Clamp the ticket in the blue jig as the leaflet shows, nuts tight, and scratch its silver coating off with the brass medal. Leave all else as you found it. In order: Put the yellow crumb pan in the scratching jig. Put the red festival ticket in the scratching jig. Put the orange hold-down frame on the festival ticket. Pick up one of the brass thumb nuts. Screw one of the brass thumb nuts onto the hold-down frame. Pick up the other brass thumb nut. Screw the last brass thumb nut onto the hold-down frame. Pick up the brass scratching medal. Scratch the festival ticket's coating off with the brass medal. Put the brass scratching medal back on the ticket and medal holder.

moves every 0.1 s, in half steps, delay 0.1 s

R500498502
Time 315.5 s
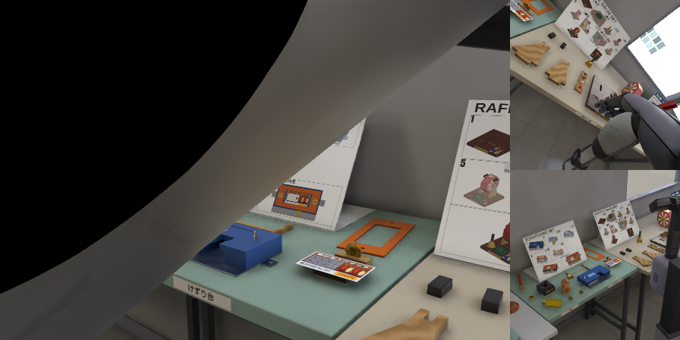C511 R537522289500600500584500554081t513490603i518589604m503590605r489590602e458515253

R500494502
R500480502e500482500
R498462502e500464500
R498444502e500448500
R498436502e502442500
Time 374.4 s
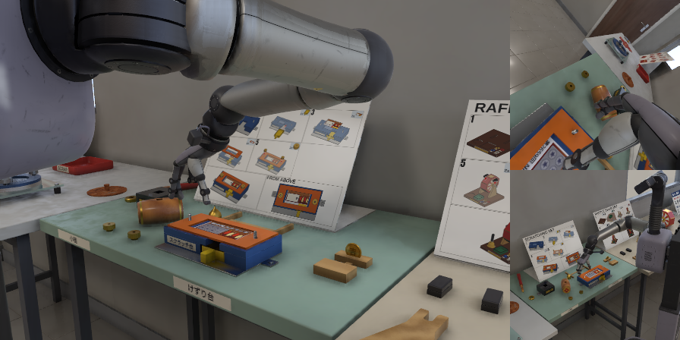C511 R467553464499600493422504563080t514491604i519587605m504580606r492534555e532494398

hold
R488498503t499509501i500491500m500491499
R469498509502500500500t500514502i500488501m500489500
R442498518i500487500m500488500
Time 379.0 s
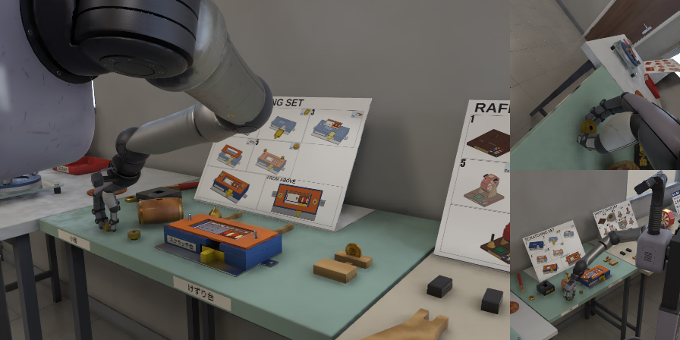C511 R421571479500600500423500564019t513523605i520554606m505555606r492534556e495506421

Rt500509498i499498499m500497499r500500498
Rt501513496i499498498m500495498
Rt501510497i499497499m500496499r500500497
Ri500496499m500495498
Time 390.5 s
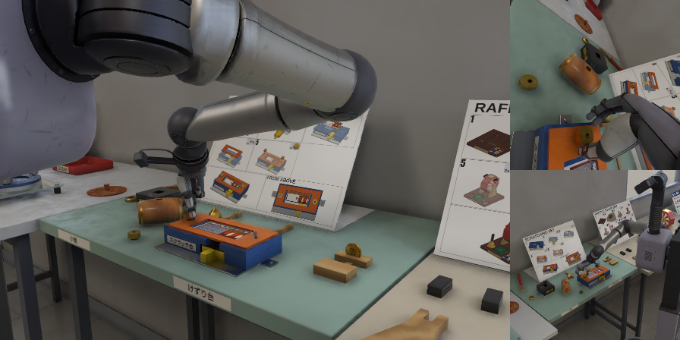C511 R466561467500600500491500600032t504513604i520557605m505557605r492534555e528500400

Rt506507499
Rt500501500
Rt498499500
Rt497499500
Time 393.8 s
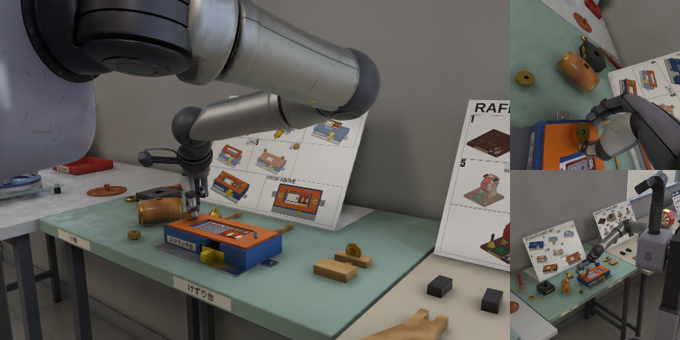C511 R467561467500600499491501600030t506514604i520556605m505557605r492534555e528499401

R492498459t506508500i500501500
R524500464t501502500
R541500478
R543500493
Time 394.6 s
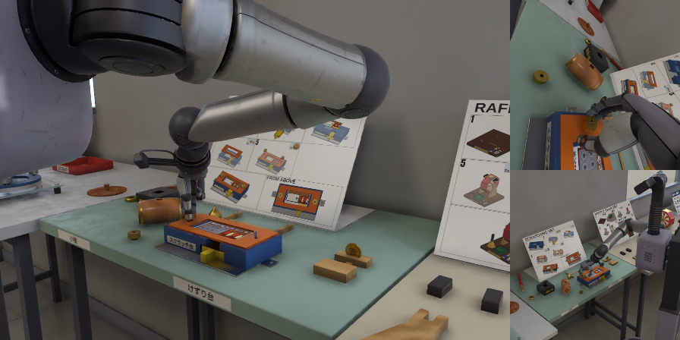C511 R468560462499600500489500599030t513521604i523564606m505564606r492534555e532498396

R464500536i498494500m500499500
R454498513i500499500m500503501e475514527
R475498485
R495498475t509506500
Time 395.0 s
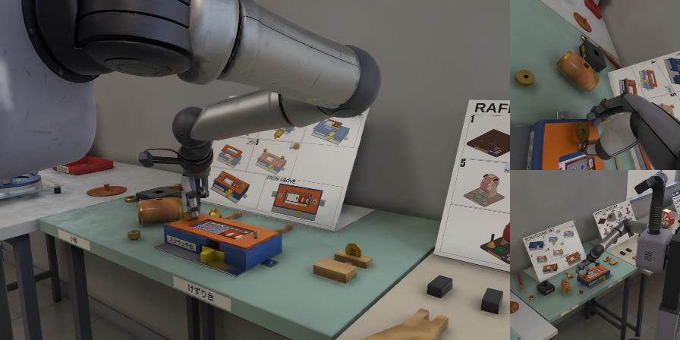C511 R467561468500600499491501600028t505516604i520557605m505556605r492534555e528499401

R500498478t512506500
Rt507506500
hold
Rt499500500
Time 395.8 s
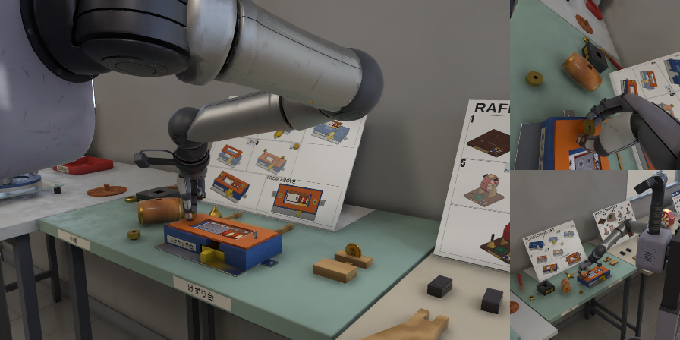C511 R467561464500600500491500600022t513521605i520556605m505556605r492534555e530499399

R500502500i500499500m500498500
Rt500507498i499497499m500498499
Rt501514496i499494498m500495497r500500497
Rt502519494i498491497m500493496
Rt502517495m500493497
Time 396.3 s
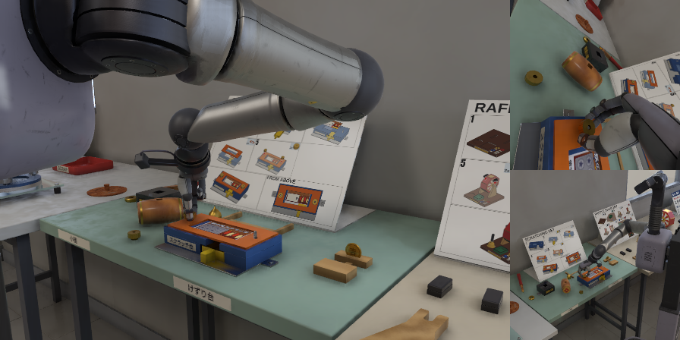C511 R467561464500600500491500600018t513523604i520554605m505553605r492534555e530499399

Rr500500498
Rr500500498
Rr500500498
Rr500500498
hold
R498498500502508498500r500501498
R498498500502524498500
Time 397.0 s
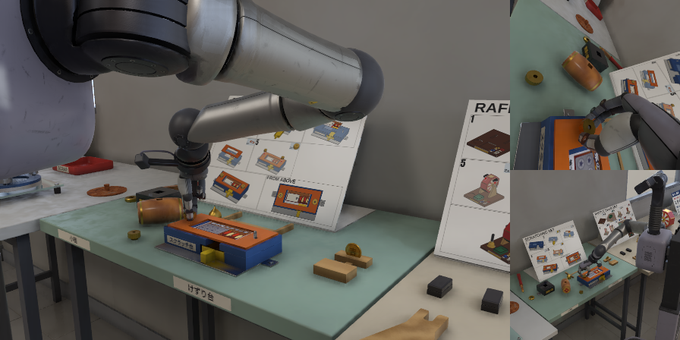C511 R467561464500600500491500600017t512524604i520554605m505553604r492534550e530499399

R496498500500536500500
R496498500500544500500r500501498
R498498500500548500500
R498498500500548500500
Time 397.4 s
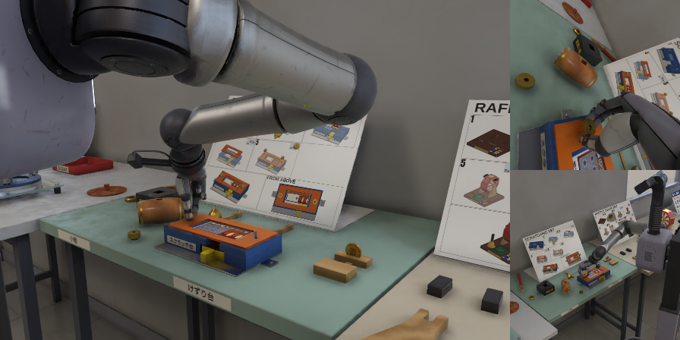C511 R467561464500600500507500600017t510524604i520554605m505554605r492535548e528501401

R500498500500548500500t507516495m499491497e474522519
R498498500500548500500
R498498500500548500500
R498500500500548498500t509516495
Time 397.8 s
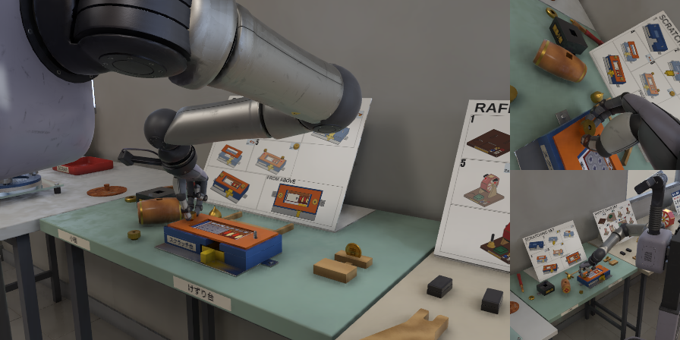C511 R467561464500600500535500594016t508525604i520553605m505554605r492536547e523504404

R498498500500496500500
Rt511517495
hold
hold
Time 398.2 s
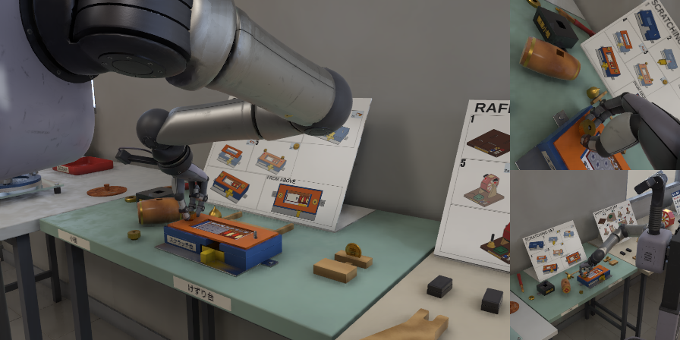C511 R467561464500600500545500589017t508524604i520553605m504554605r492536547e522505405

hold
R496498500500508500500
R496498498500516498500t509526490i498488496m500489495e487512507
R496500500500522498500t509529488i498486495m500487494
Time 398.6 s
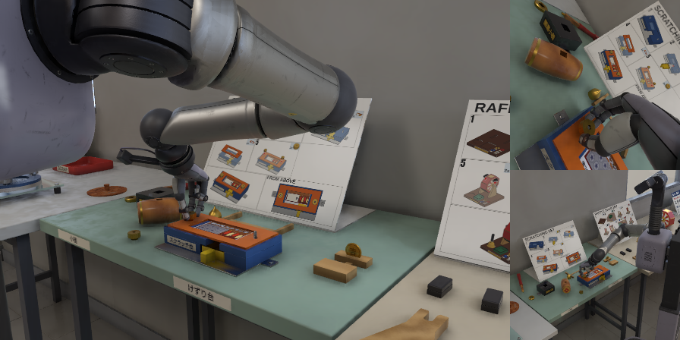C511 R467561464500600500540500591017t511524604i520553605m504553605r492536547e523504405

R496500498500524498500i498485495m500485493
R496498498500526500500t504528488
R498498500500526500500e484498516
R498500500500524500500i496485494
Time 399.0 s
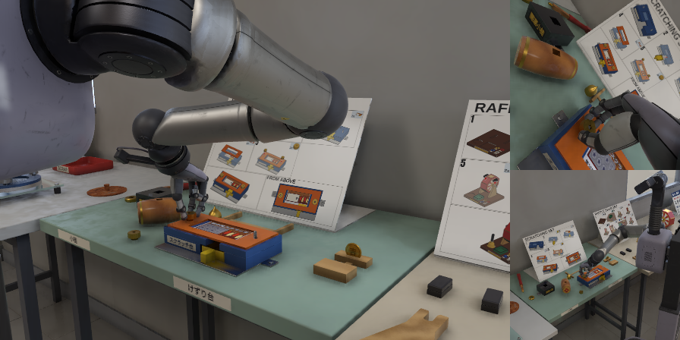C511 R467561464500600500552500585015t514526604i521553605m503553605r492536547e520506407

R498500498500524500500e484490518
R498500498500524500500
R500500498500524500500e484488518
R500500498500524500500
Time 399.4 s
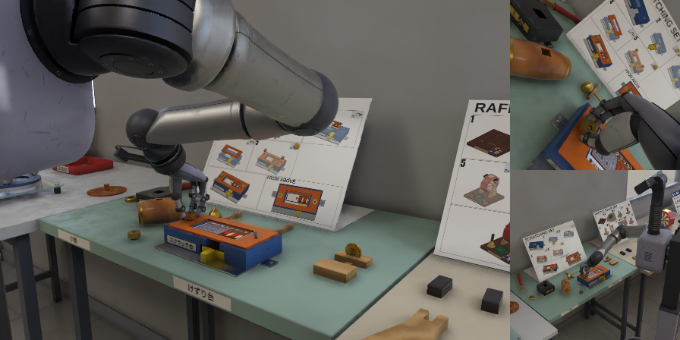C511 R466561464500600500562500578015t511526604i520553605m503554605r492536547e517505409

R500500496500524500500e484488516
R500500496498526500500
R500500496498526498500t510527487m501483492e482490516
R500500496498526498500
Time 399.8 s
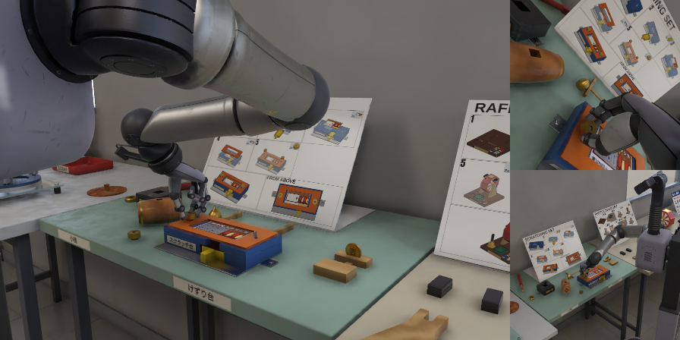C511 R466561465500600501573500568015t510526604i520552605m503554605r492536547e515503412

R500500496500524500500e484490514
R500500496500520500500
R501498494500514500500
R501500494498512500500t511528488
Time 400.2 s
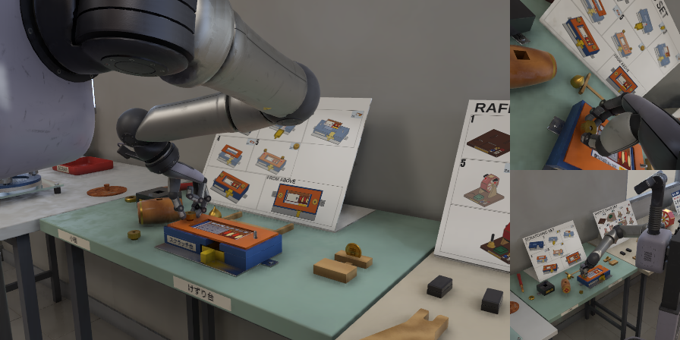C511 R466561465500600500581500559015t509526603i520552605m504554605r492536547e512502415

R501500494498510500500
R501500494500510500500e495494506
R501500494500510500500
R501500494500510500500t512528488
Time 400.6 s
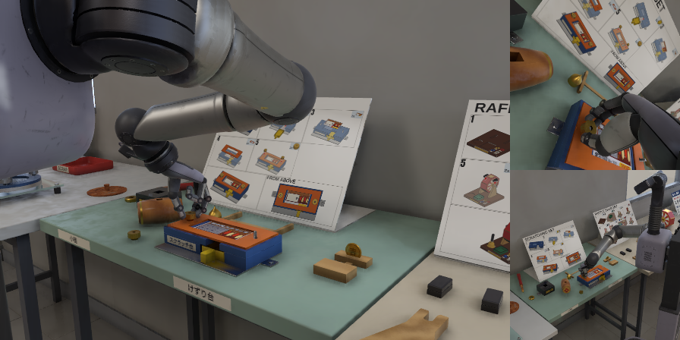C511 R466561465500600500584500554015t510526604i520552605m504554605r492536547e511502415

R501500494498510500500
R501500494498510500500
R498498498500498500500
hold
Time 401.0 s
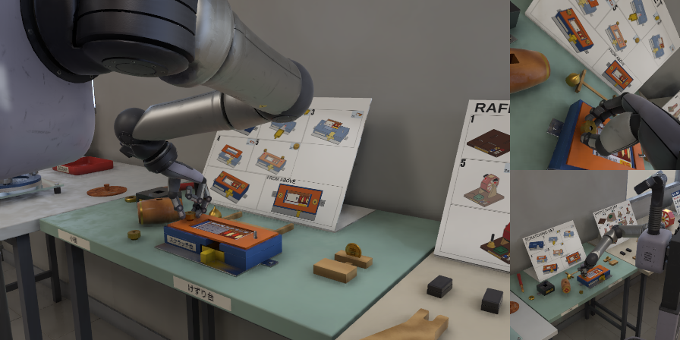C511 R466561465500600500587500549015t510526604i520552605m504554605r492536547e510501416

Rt513528487
hold
hold
Rt506515495i499493497m500491496
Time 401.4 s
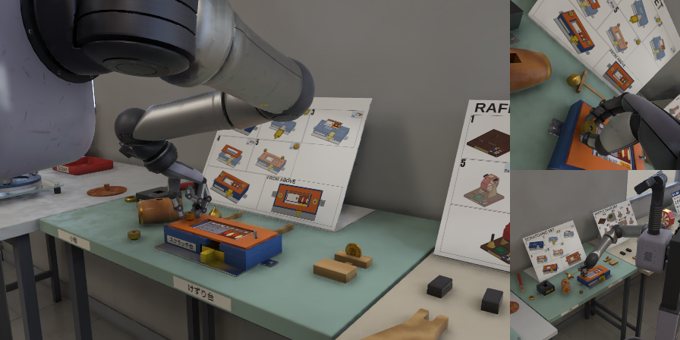C511 R466561465500600500586500551015t512525604i520552605m504554605r492536547e510501416

Rt499500500i500499500m500499500
Rt499499500i500502500m500501500e500494502
Rt500497500i499503500m500502500
Rt500497500i499504500m500503500
Rt501492500i500508500m500507500r500499502
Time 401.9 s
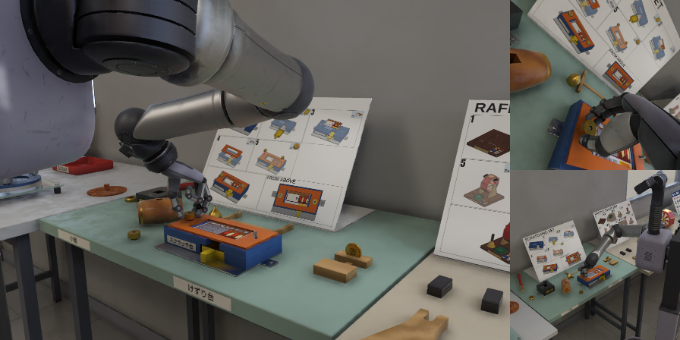C511 R466561465500600500586500551021t510523604i520555605m504557606r492536547e510500416

Rt501491500i500511500m501509499r500499504
Rt502494500i500508500m501505499r500500505
Ri500503500r500499505
Rr500499504
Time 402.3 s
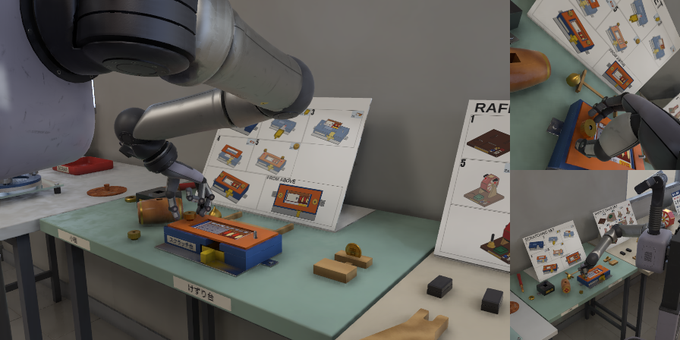C511 R466561465500600500586500551037t512515604i520565605m505565605r492535551e510500416

Ri500499500r500499504
Re500488504
hold
Re499480506
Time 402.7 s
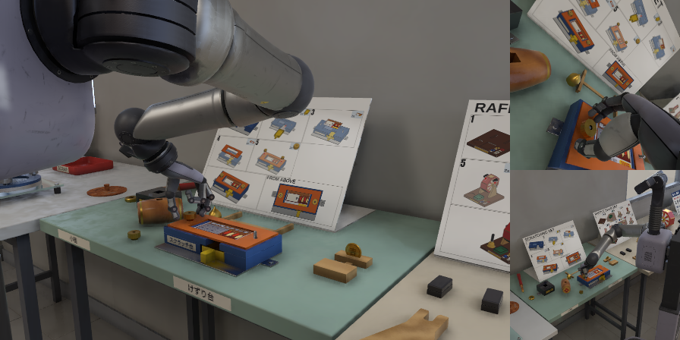C511 R466561465500600500586500551037t512515604i520565605m505565605r492534555e510500416

R498486500500494500500e503468506
R498468498500482500500e512454503
R486456499500466500500e516454500
R464456500500450500500
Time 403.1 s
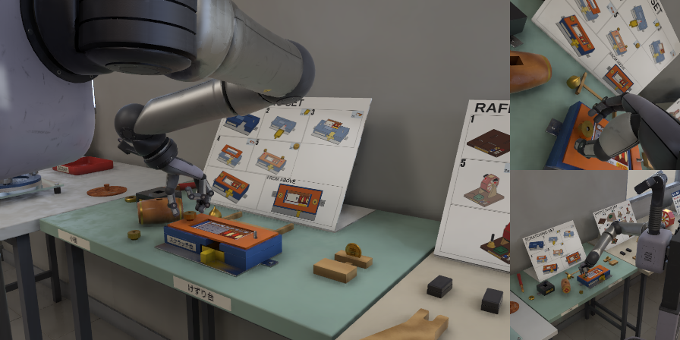C511 R466559465500600501584500554037t512515604i520564605m505565605r492534556e510495417

R439466502500436500500
R421480504500424500500
R415492503500420500500e489482509
R415498501500422500500e487490509
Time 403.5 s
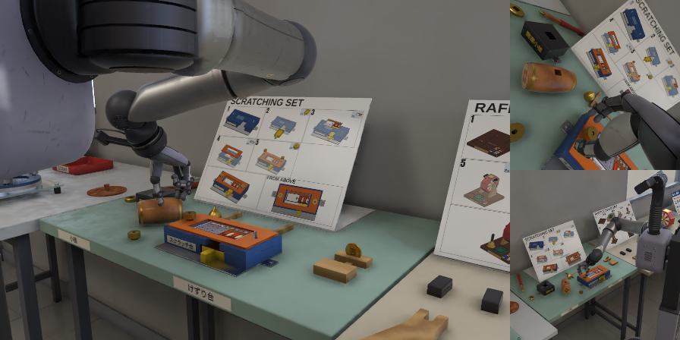C511 R458553465500600500561500579037t512515604i520564605m505565605r492534556e511488418

R419500501500428500500e487492509
R425498502500434500500e485494508
R437506501500442500500
R452520501500452500500
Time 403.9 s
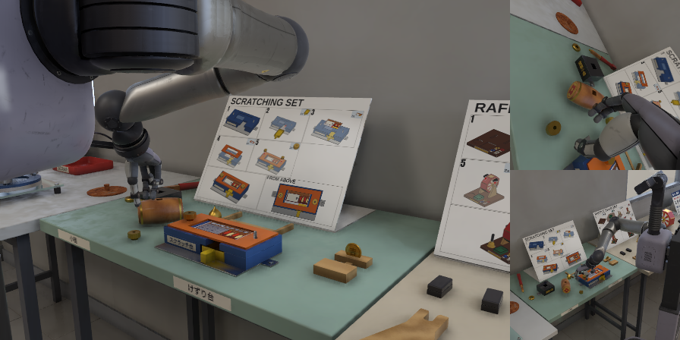C511 R444553465500600500521500598037t512515604i520564605m505565605r492534556e508487420

R470532499500462500500
R484536500500470500500
R494530499500478500500
R498518500
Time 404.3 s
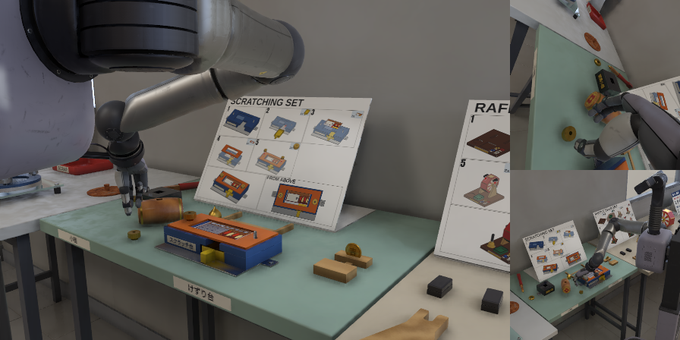C511 R438558465501600500494500600037t512515604i520564605m505565605r492534556e507488420

hold
hold
hold
R498516500
R498534500500500502500
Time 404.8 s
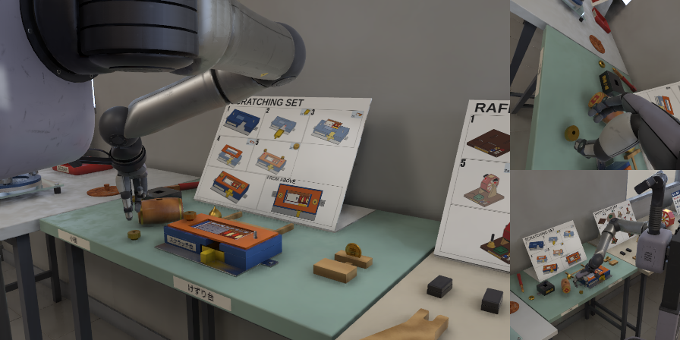C511 R438560465500600500491500600037t512515604i520564605m505565605r492534556e507489420

R498548500
R500550500
R500544498
R500534498
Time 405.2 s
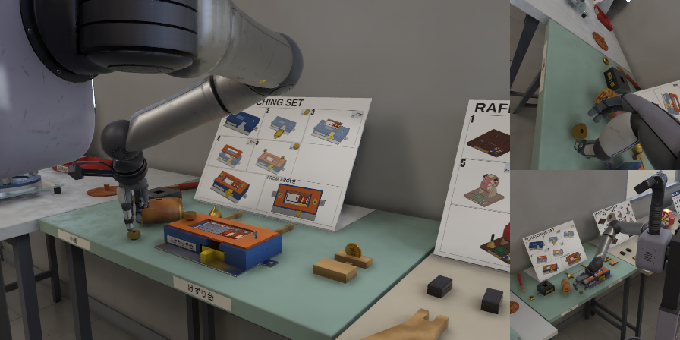C511 R438567466500600500491500600037t512515604i520564605m505565605r492534556e506492420

R498520498
hold
hold
hold
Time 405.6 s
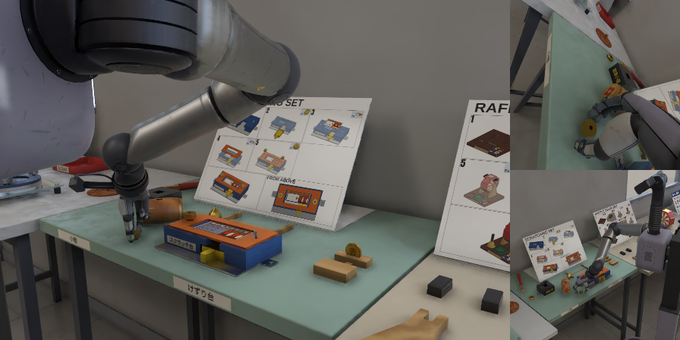C511 R438571465500600500491500600037t512515604i520564605m505565605r492534556e505495420

Rt500504500i500496500m501497500
Ri500495500m501496500
Rt500504500m500496500
Rt500504500i500495500m500496500
Ri500496500m500496500
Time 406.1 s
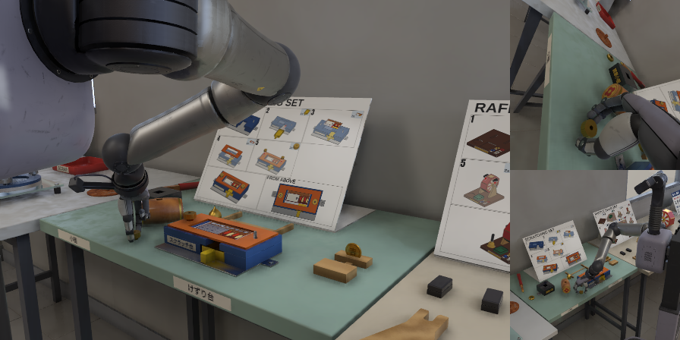C511 R438571465500600500491500600030t513518604i520560605m505561605r492534556e505495420

Rt500503500i500496500m500496500
Rt500503500i500496500m500496500
Rt500504500i500496500m500496500
Rt500504500i500495500m500496500
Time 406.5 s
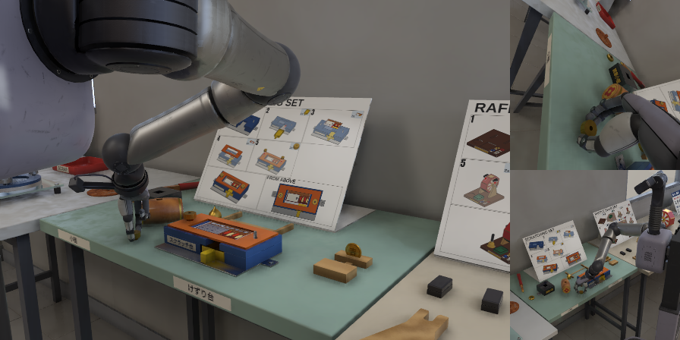C511 R438571465500600500491500600021t513522604i520555605m505556605r492534556e505495420

Rt500499500i500497500m500501500
Rt500504499i499499499m500499499
Rt501509498i499498499m500497499r500500498
hold
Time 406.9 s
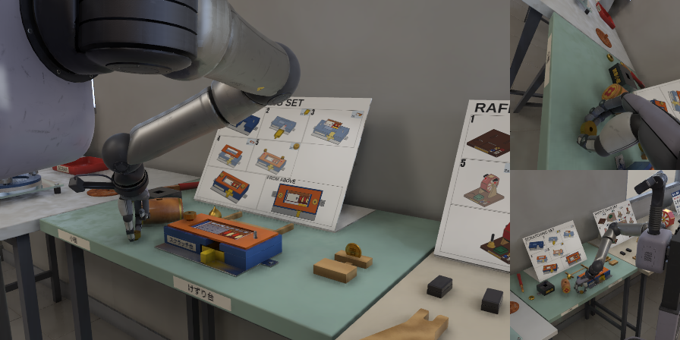C511 R438571465500600500491500600019t513522604i520553605m505556605r492534555e505495420

Ri500497499m500496499r500500497
Ri499496499m500495498
Rr500500498
Rr500500498
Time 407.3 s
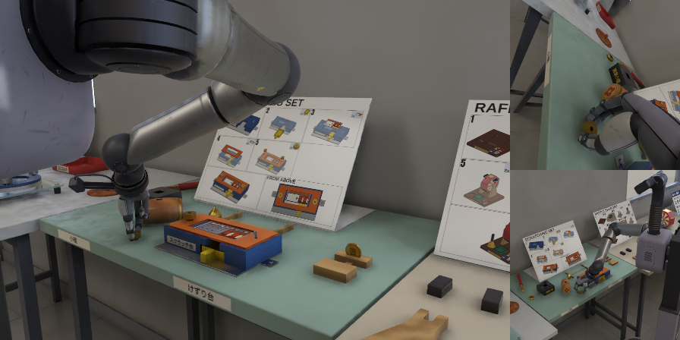C511 R438571465500600500491500600017t513524604i520552605m506555605r492534552e505495420

hold
Rt500507498r500500498
R500488500e506500497
R500466500r500500498
R504438496502498500500
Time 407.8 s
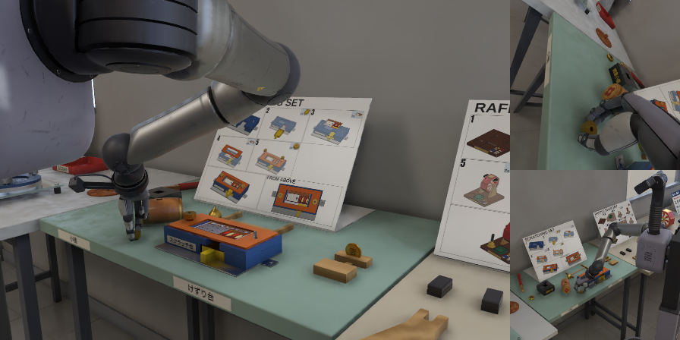C511 R438571465500600500491500600017t513524604i519552605m506555605r492534550e506495420

R513410493
R538410480500494500500r500501499
R574434464500490500500
R606464449500486500500t500508498i500497499e603466423
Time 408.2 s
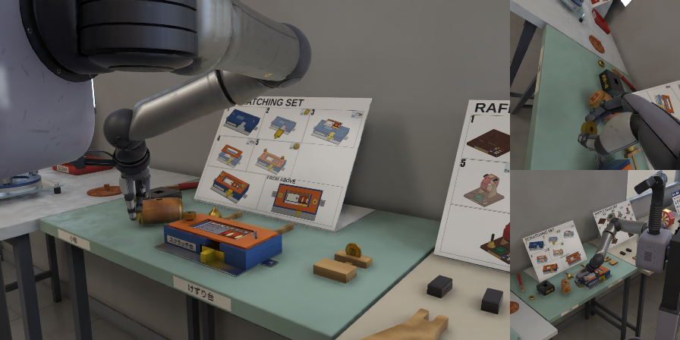C511 R440559464499600501489499599017t513524604i519552605m506555605r492534549e511487418

R623486441500484500500t500509498i500496499m499495499r500501499
R629498437498484500500t501511497m499494498
R629502437498482498500
R625504437500482498500i499496499
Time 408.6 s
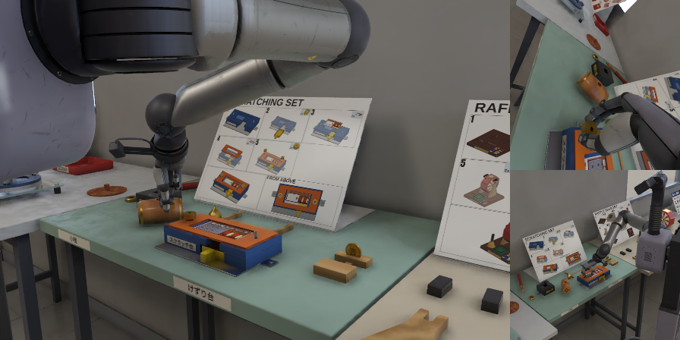C511 R460554456499600501480499598017t512524604i520552605m505555605r492536547e529482403

R621502441500484500500
R611502444500486500500
R600502450498488500500
R585502459498490500500
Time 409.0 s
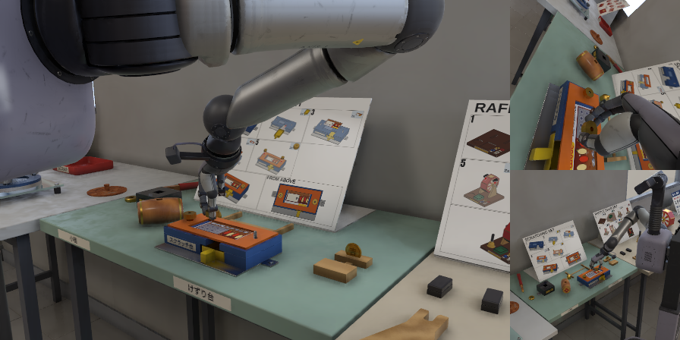C511 R481555445500600501471499596017t512524604i520552605m505555605r492536547e542478381

R572502468500492500500
R559502474
R545502479500496498500
R530500485
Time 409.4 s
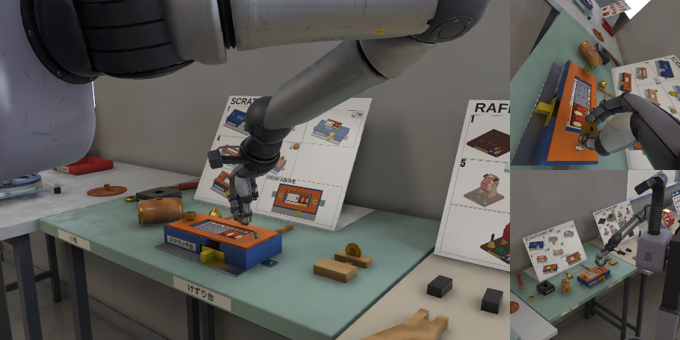C511 R494556440499600501466499594017t512524604i520552605m505555605r492536547e545477365

hold
hold
hold
hold
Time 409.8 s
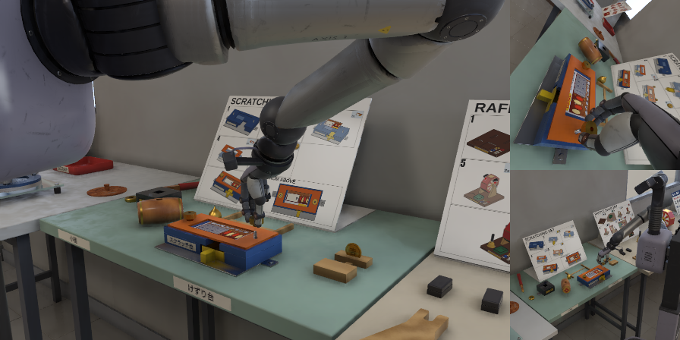C511 R499556437500600501465499594017t512524604i520552605m505555605r492536547e545477361

R498500500
R494504499498500500500
R494508501
R494510501
R496510502
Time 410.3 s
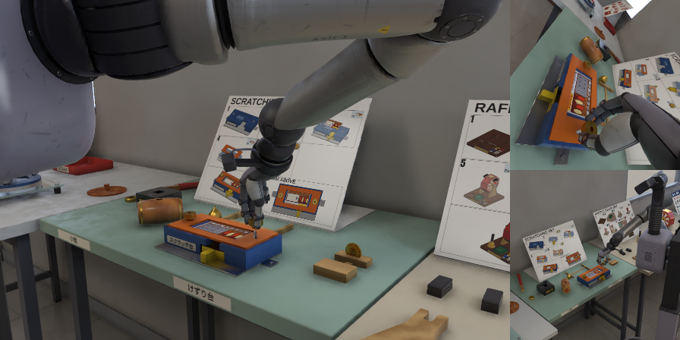C511 R499557437500600500465500594017t512524604i520552605m505555605r492536547e545477362

R496510500
R498510500
R498510500t500510498m500493498
R498510500
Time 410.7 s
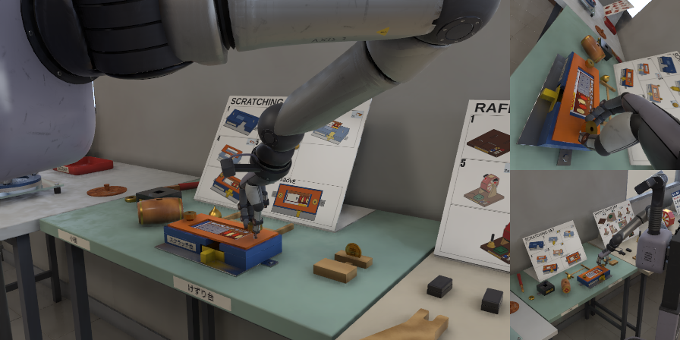C511 R498559437500600500465500594017t512524604i520552605m505555605r492536547e545478363

R498510500
R498510500
hold
hold
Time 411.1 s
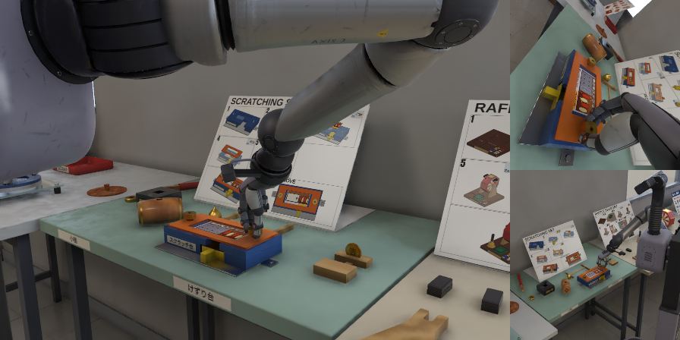C511 R498561437500600500465500594017t512524605i520552605m505555605r492536547e545479364

hold
R494500503t500508498i500497499m500495498
R489500507t500503500i500499500m500498500
R483500512500500502500t500499500i500501500m500501500
R476500516t501499499i500503500m500503500
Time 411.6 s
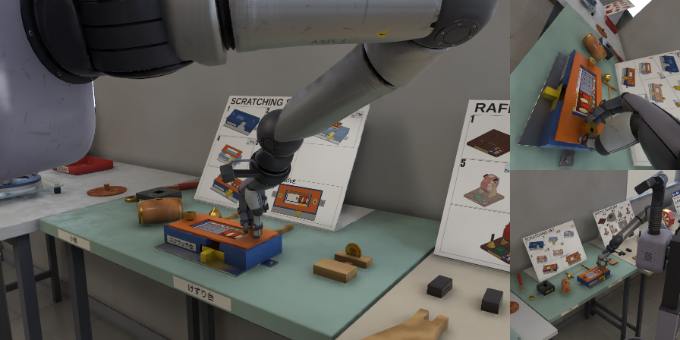C511 R498561438500600500465500594017t512523605i520551605m505554605r492536547e545479365

R472500499t501499499i500505500m500505500
R474498477m500503500
R498498460
R529498457i500502500r500499503
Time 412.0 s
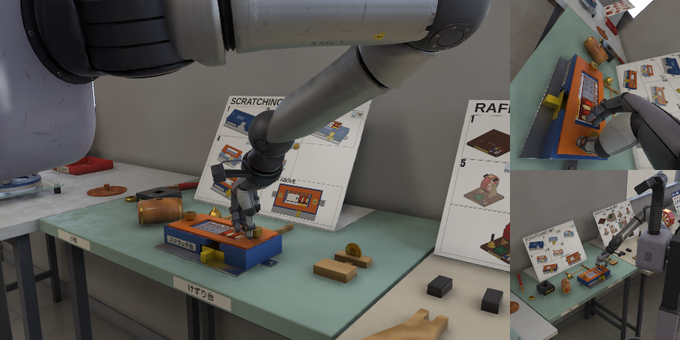C511 R494561438499600500465500594025t512519604i520555605m505558605r492536547e545480367

R545498475r500499504
R547500495i500502500r500499504
R549502511m498491498r500499504
R546504521m497485497
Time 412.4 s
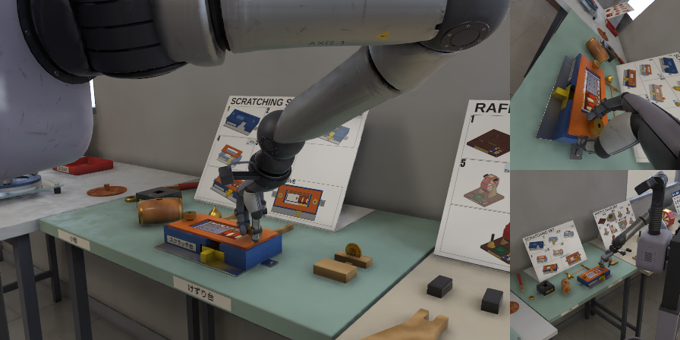C511 R497560432499600500464499593030t512520604i520557605m507568607r492535550e545480358

R530504543m498482496
R500504560i497489499m499484495
R458500550i497487499m500496499
R431498521i499495499m500503501
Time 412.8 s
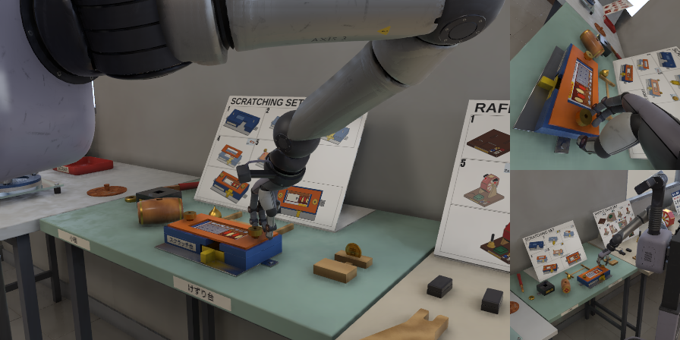C511 R503561439499600500465500594025t512520604i520561605m505554604r492534553e545478363

R436496479i500501500m501505502r500500501
R453496451t507507500
R490496445t513512501m500502501
R527498451t506507500
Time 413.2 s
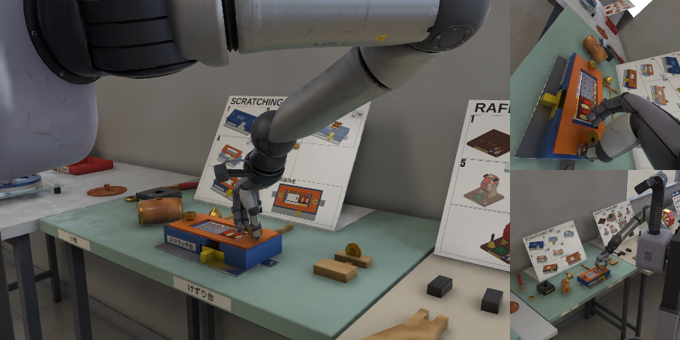C511 R494561438499600500465500594029t509515604i519557605m505557605r492534554e545480367

R545500473t501502500r500500501
R545500495t499499500
R549502511m498492498
R548504521t499499500m497486497
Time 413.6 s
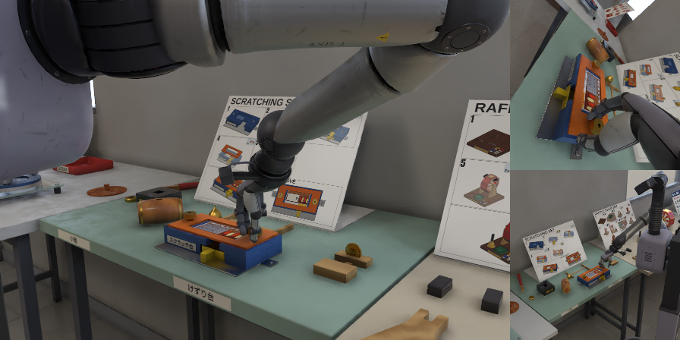C511 R498560433499600500464499593030t514522605i520558605m508570607r492534555e545480358

R530504543m498482496
R500504558i497490499m499485496
R459502548i497488499m500497499
R429498521i499496500m500503501
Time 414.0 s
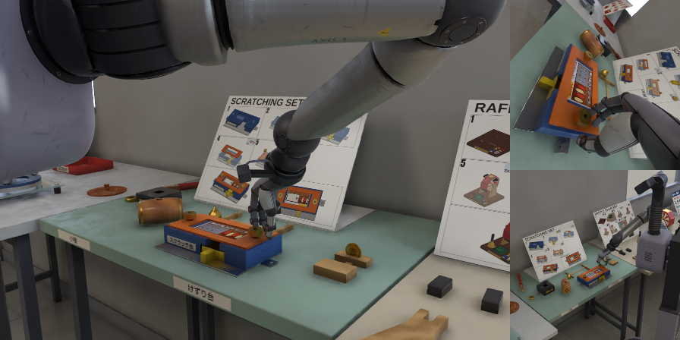C511 R503561437499600500465500594026t513521605i521563606m505556604r492534555e545478363

R434498481i500500501m501505502
R453496453t507506500i501502500
R490496445t513512500
R527498451t505507499
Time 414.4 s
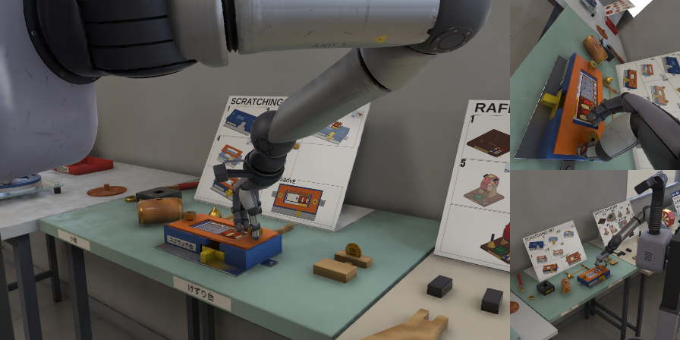C511 R495561439499600499465500594033t506512605i519557606m505557605r492534555e545480367

R545500473t501502500
R547500495t499499500
R549502511m498492498
R548502521t499499500m497486497
